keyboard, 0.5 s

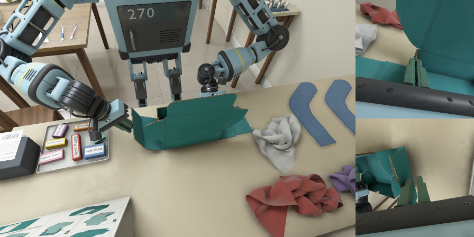R -155 543 358, 50 86 11, -84 51 -20, 12. L 169 564 400, 20 35 -92, -97 -5 -23, 2. Base. Camera 627, 2 80 60, 100 -2 0

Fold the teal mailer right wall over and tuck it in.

R> d34 r14 w2 k7 e5 l2 z47 L> a3 s1 i1 l3 x2
